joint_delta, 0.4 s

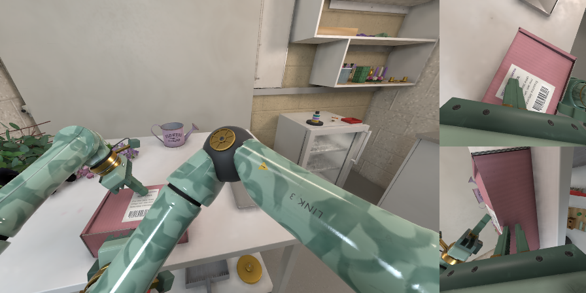R joints 113 -12 -120 108 87 -124 92, 482 52 978, 90 -12 -42, -41 12 -90, 12. L joints 84 9 -52 58 116 -112 -11, 614 20 1010, -1 -48 -88, -100 0 1, 0. Torso joints 294. Base. Head -24 27. Camera 168 -38 1359, 81 -37 -45, -41 -91 0

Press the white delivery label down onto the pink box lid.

R495502497494494505490499 L465562489644520500575501 B500500500
